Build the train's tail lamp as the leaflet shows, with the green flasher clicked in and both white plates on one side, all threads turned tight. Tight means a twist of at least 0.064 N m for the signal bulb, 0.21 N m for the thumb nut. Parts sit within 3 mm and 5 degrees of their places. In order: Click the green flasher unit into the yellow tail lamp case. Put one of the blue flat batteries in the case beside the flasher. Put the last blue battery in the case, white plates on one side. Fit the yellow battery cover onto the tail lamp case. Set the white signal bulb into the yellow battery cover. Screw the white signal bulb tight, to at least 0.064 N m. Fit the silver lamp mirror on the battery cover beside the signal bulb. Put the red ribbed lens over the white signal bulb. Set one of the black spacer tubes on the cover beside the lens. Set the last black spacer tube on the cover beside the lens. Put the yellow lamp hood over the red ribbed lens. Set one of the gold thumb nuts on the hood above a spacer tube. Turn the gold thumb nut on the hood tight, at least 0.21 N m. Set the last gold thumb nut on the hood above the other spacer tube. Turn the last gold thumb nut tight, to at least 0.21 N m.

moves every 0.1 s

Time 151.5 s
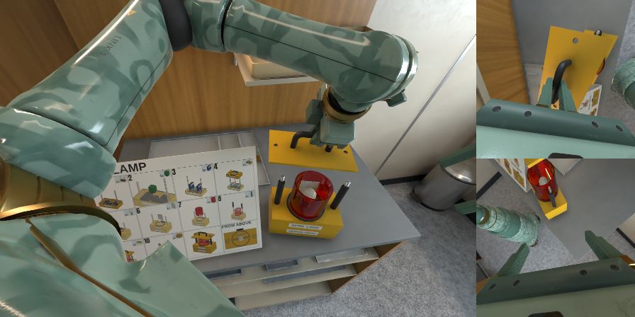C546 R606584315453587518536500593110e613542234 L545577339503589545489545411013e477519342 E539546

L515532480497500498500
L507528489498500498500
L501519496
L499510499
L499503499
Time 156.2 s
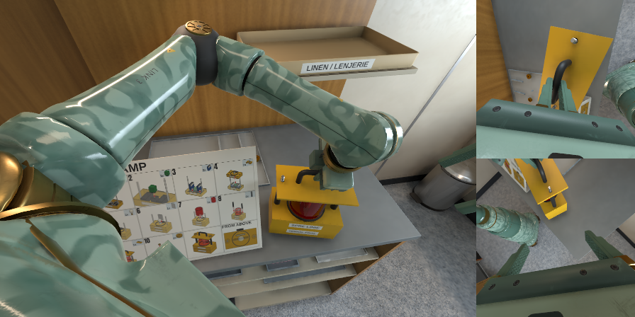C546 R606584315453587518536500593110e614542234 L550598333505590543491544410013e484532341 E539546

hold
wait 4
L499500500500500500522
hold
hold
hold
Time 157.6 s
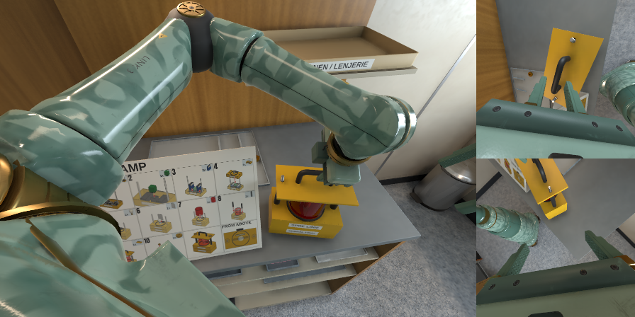C546 R606584315453587518536500593110e613542235 L548590331507590543493543410035e483526341 E539546

L485482509497497493500
L479488521496495490511
L473494531495493488500
L470499537494492486500
L470503539494492485500
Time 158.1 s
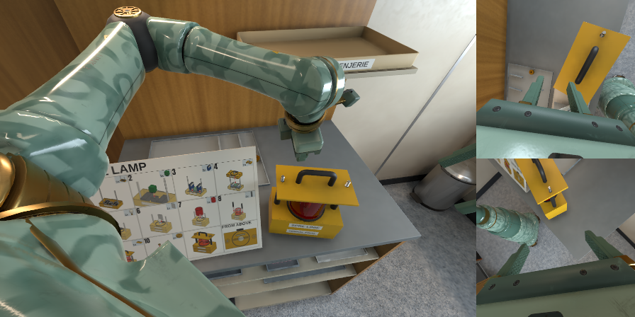C546 R606584315453587518536500593110e614542234 L536585345522591536512534407046e459528347 E539546

L470506540494493485500
L470508540494493485500
L469510539494493486500
L469515535494495487500
L470521533494497488500
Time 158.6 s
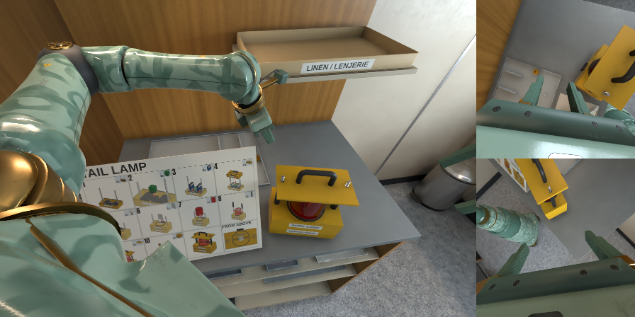C546 R606584315453587518536500593110e614542234 L520592366541587529529518406046e428539343 E539546

L473527531494500490500
L479533529494502493500
L486538529495504496500
L492541528496505499500
L496543527496505501500
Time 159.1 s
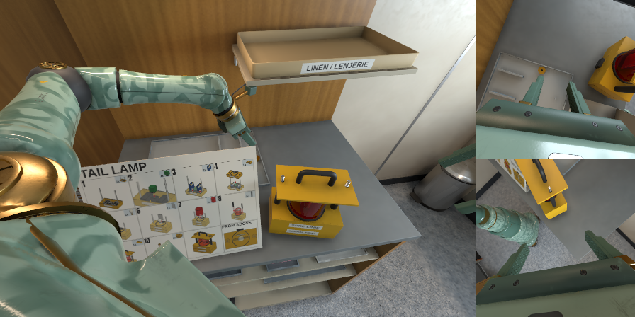C546 R606584315453587518536500593110e614542234 L511612382549585517525506403046e420546340 E539546

L499545527496505503500
L504545526496505507500
L507544524496504510500
L511540520496503510500e552518508
L512535514497503510500
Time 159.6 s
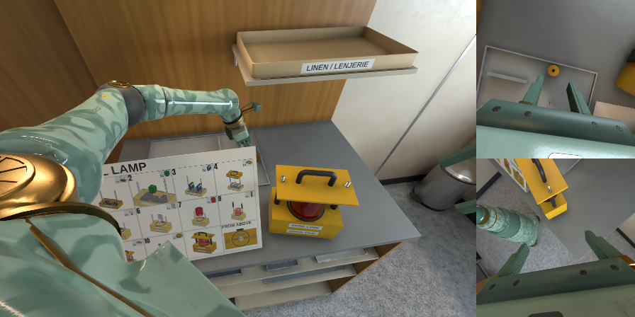C546 R606584315454587518536500593110e614542234 L514635395538592507517500401046e441557344 E539546

L512527508498502507500
L509520503
L506511500
L503504500
hold
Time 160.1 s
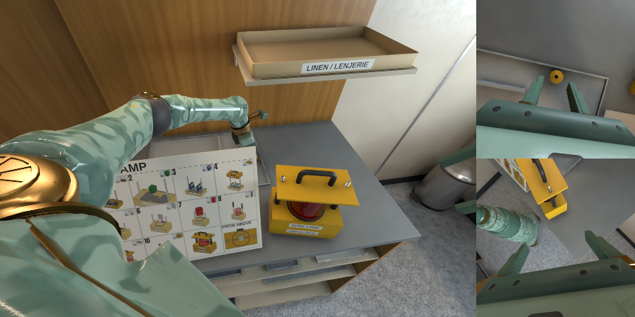C546 R606584315453587518536500593110e614542234 L517643397534594505516500401046e454563344 E539546

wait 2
L500499499
hold
Le503493503
Le505488504
Le505488504
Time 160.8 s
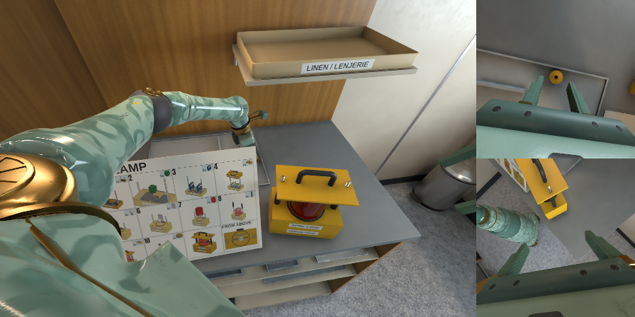C546 R606584315453587518536500593110e614542234 L517643397534594505516500401046e455560344 E539546

Le505489503
Le506489503
Le506489502
L499499500
hold
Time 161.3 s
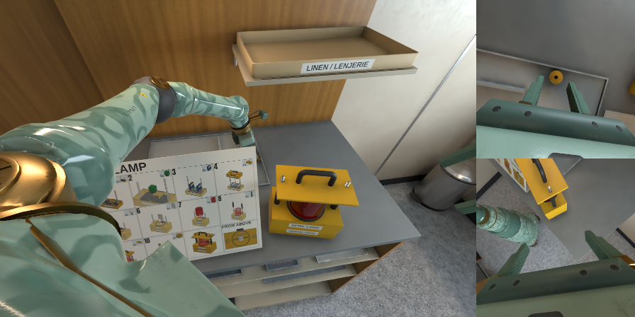C546 R606584315453587518536500593110e613542234 L517643397534594505516500401046e457555346 E539546

L499500500500500501500
hold
hold
L503509499
L506518499
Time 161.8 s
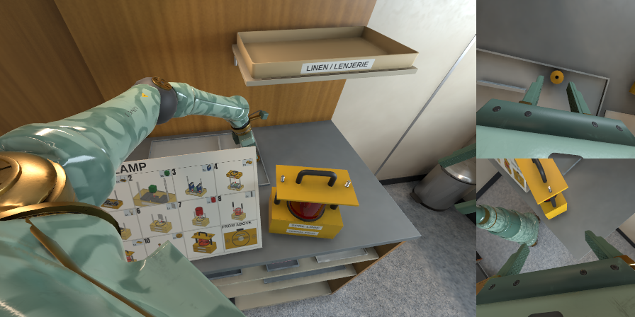C546 R606584315453587518536500593110e614542234 L517644397534594505516500401046e459557345 E539546

L507518500
L505512501
L502507500
hold
hold
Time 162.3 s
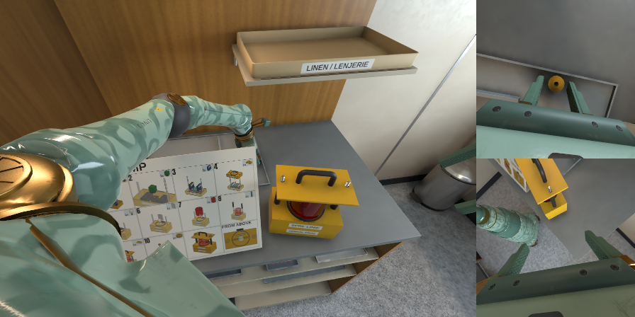C546 R606584315453587518536500593110e614542234 L519651397534594505516499401046e464563343 E539546

L500499500500500500478
hold
hold
hold
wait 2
L499487498500500499500
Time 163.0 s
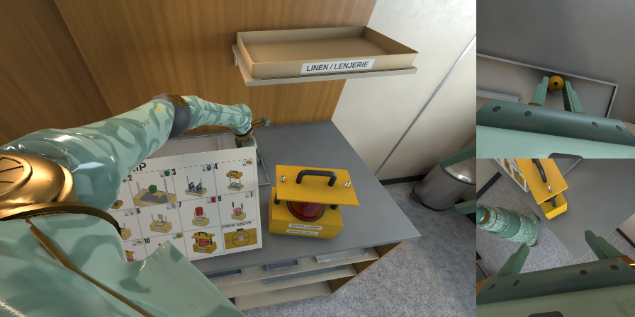C546 R606584315453587518536500593110e614542234 L519650397534594505516499401029e464563343 E539546

L498474496501500498500e478473510
L495462490501500493500e461463510
L492455481500499488500
L490451475499499486500
L491451471499499487500
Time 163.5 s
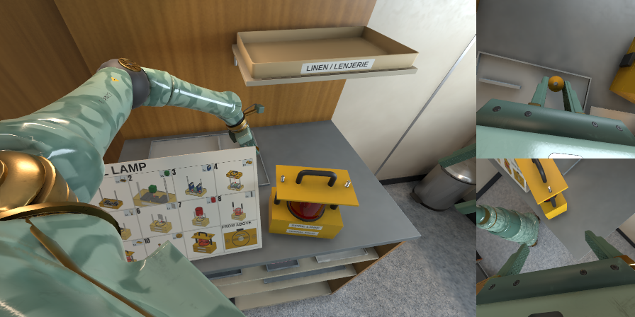C546 R606584315453587518536500593110e614542234 L517631390547588507517499402029e443546346 E539546

L494452469499499489500
L497453468499500491500
L499454468499500494500
L502454468499500497500
L508457467
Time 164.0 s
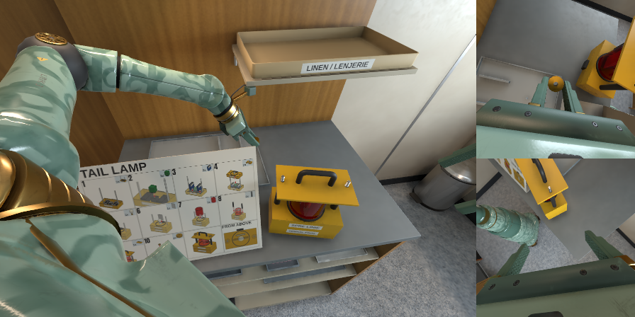C546 R606584315453587518536500593110e614542234 L515606374558581507518496402029e422535341 E539546

L515461467500500501500
L525468468501502503500
L534475469501504505500
L540482470501506506500
L543486471501506507500e550479511
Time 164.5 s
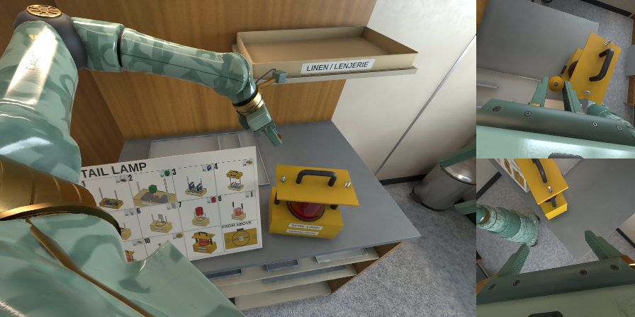C546 R606584315453587518536500593110e614542234 L529591357553584505513498401029e431526343 E539546

L545489471501507506500e553479508
L545491471501508506500e555481504
L545493471500508506500e556485500
L546494472500507506500e557489496
L545497472501507506500e556492492
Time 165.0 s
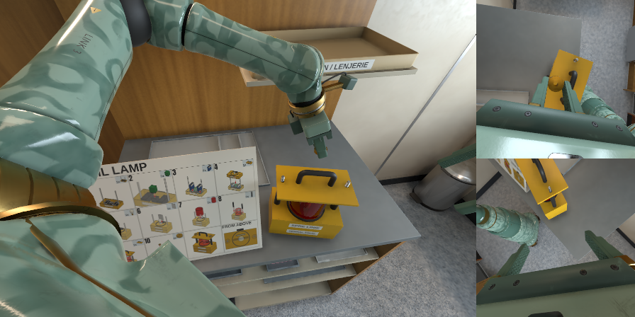C546 R606584315453587518536500593110e613542234 L554587341543590500500500400029e461517344 E539546

L543501473501507506500e555497489
L537506477500506505500e547503489
L529512482500505503500e538507490
L517518489500504502500e525511494
L507521495
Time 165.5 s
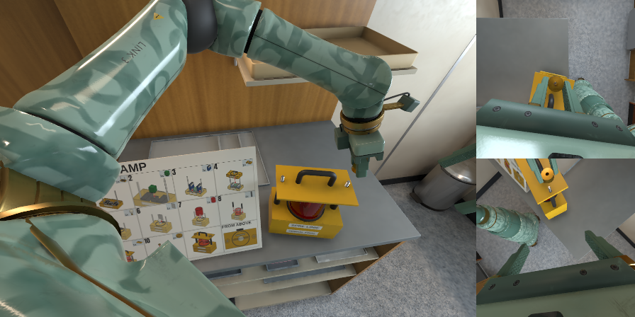C546 R606584315453587518536500593110e613542235 L571592330534594496489499401029e483519339 E539546

L502515499
L500508499
hold
hold
hold
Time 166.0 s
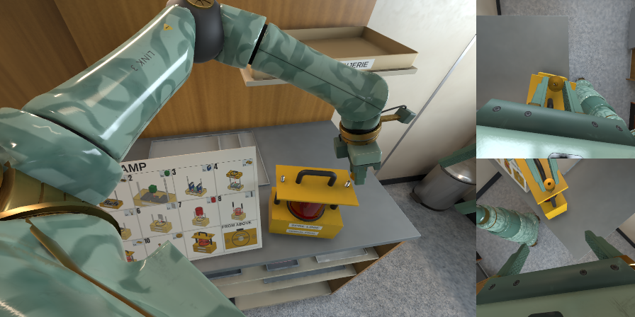C546 R606584315453587518536500593110e613542234 L572596330534594496489500401029e485522339 E539546

hold
hold
L498500500
L497501500
L496502500
L495502499
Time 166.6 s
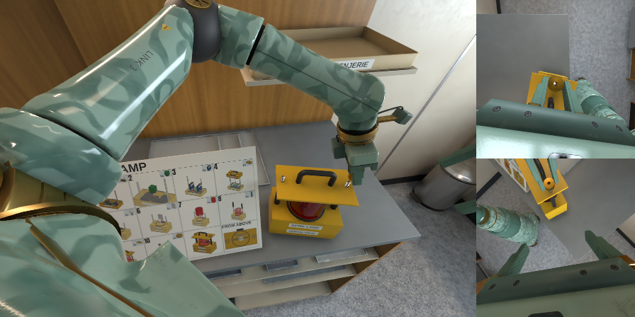C546 R606584315453587518536500593110e613542234 L571597330534594496489499401029e484522340 E539546

L495502499
L495501500
L496502500
L498503500
L499505500
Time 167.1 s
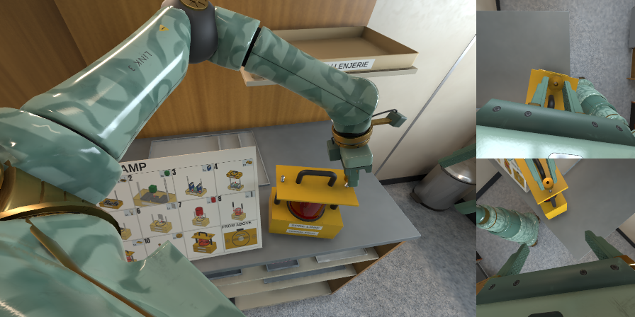C546 R606584315453587518536500593110e614542234 L569599330534594496489500401029e483522340 E539546

L500505499
L500505499
L500505500
L499505500
L499504499
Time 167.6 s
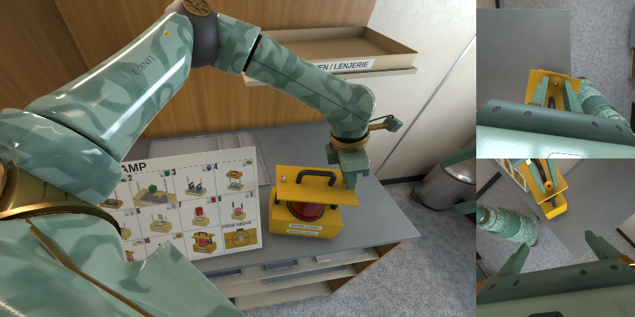C546 R606584315453587518536500593110e613542234 L569602330534594496489500401029e483524340 E539546

L499504499
L500505499
L500499499
hold
hold
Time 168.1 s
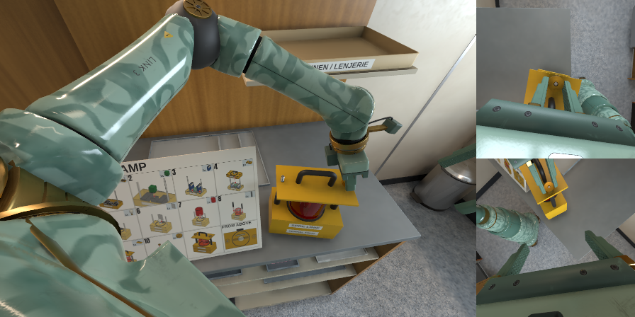C546 R606584315453587518536500593110e613542234 L569603330534594496489500401029e483525340 E539546

hold
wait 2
L500499499500500500510
L500499499500500500508
hold
L499500500501500504500
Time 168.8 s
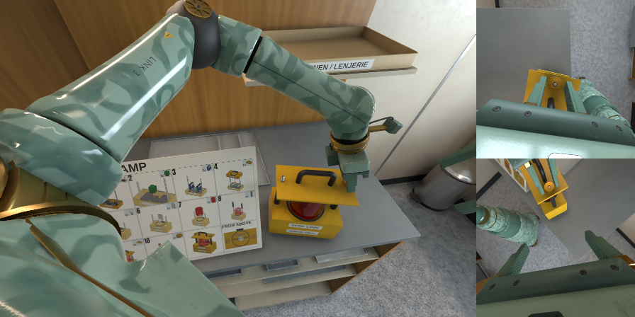C546 R606584315453587518536500593110e614542235 L569603330533594496489500401036e484525340 E539546

L499500501501500510500
L500499500502500514500
L500499499502500516500
L500499499502500516500
L499499500502500514500
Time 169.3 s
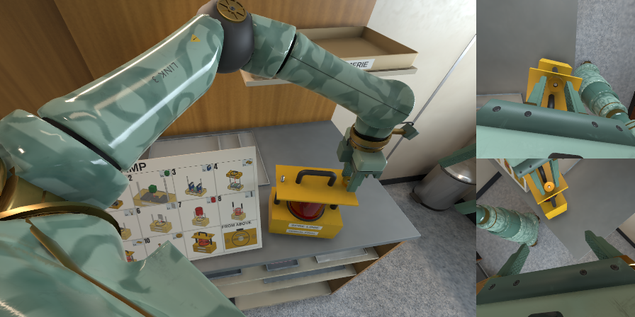C546 R606584315453587518536500593110e613542235 L569603330508600499489500401036e495523334 E539546

L499499500501500510500
L500499499501500506500
hold
hold
L499499500500500500488
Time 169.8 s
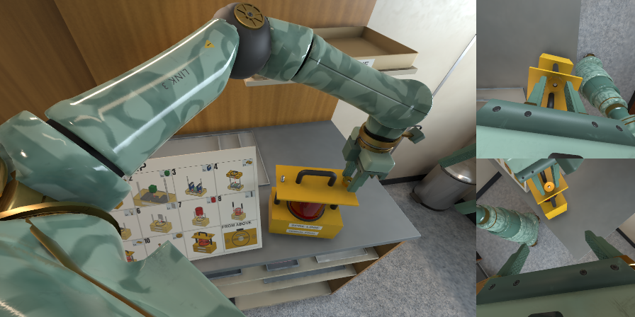C546 R606584315453587518536500593110e613542235 L569603330500600500489500401036e501524330 E539546

hold
hold
hold
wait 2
L500500499500522500500
L500501499500545500500e497512505
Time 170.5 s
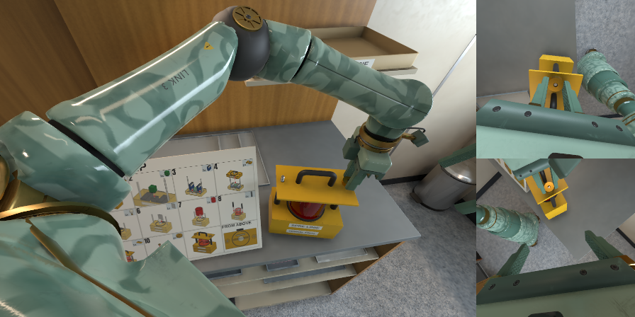C546 R606584315453587518536500593110e613542234 L569602330500600500468500405028e500525331 E539546

L499501499499555500500
L499501499499556500500
L499501499499557500500e497512504
L500501499500556500500
L500501499500556500500
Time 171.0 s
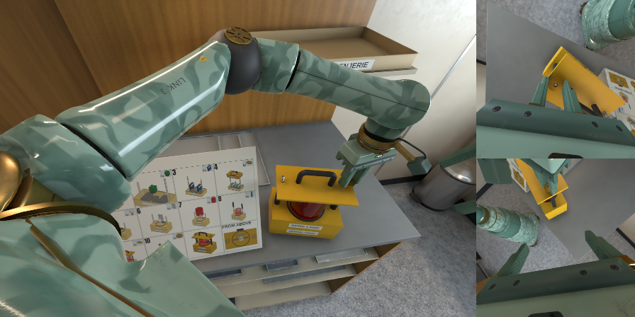C546 R606584315453587518536500593110e614542235 L569603330500600500402500479028e498532333 E539546

L500501499500556500500
L500501499499556500500
L500501499499556501500
L500501499500555500500e499512501
L500501499500555500500
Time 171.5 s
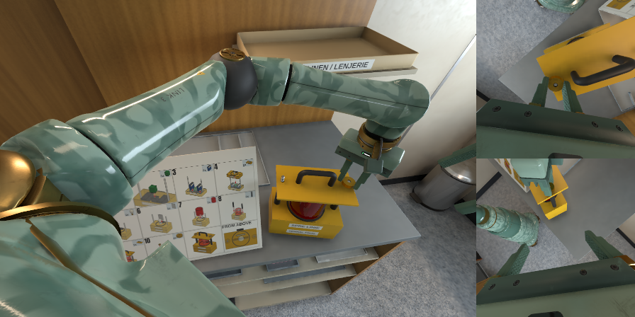C546 R606584315453587518536500593110e614542235 L569603330500600500424500565028e497539335 E539546

L500501499500556500500
L500501498499556500500
L500501498499556500500
L500501498499549500500e501510499
L500501498499510500500
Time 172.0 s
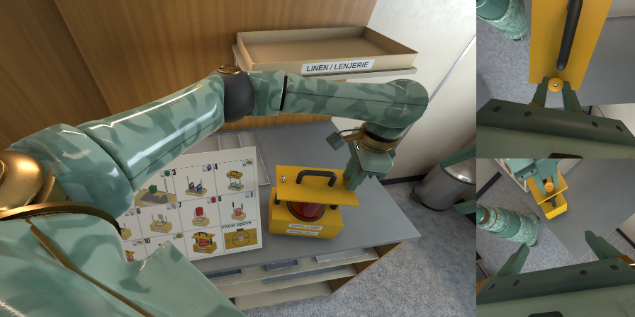C546 R606584315453587518536500593110e614542234 L569603330500600500516499599028e497546334 E539546

L500501498500468500510
L500501498500448500507
L500501498500444500500
L500499500500443499500e500485501
L500499500500444499500
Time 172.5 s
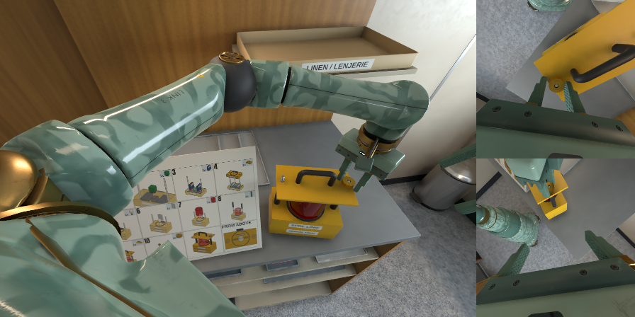C546 R606584315453587518536500593110e613542234 L569603330501600500429500571035e497541335 E539546

L499499500500444500500
L500499500500444500500
L500499500501444500500e504485497
L499500500500445500500
L499499500500444500500
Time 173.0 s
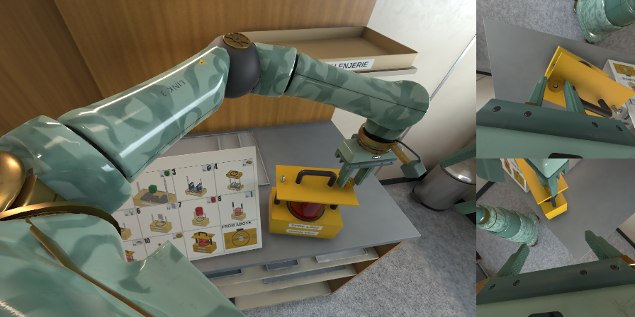C546 R606584315453587518536500593110e613542235 L569603330500600500401500486035e498534334 E539546

L499499500500444500500
L500499499500445500500e504484495
L500499499500444500500
L500499500501444500500
L499499500501445500500
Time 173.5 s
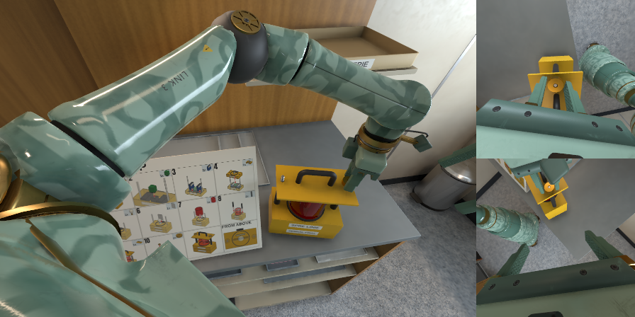C546 R606584315453587518536500593110e613542234 L569603330500600500472500404035e500526331 E539546

L499499500500444500500
L499499500500444499500e500496499
L500500500500444499500e498500501
L499500500500445500500e500503501
L500499500500445500500e500501500
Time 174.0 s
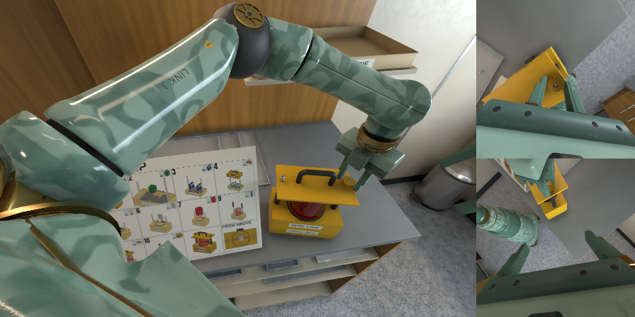C546 R606584315453587518536500593110e614542234 L569603330500600500568500427035e501524330 E539546

L500499499500444500500e500498499
L499499499500444500500e500500500
L499500500501444500500e498502501
L500500500501445499500
L500500500500444499500e500497499
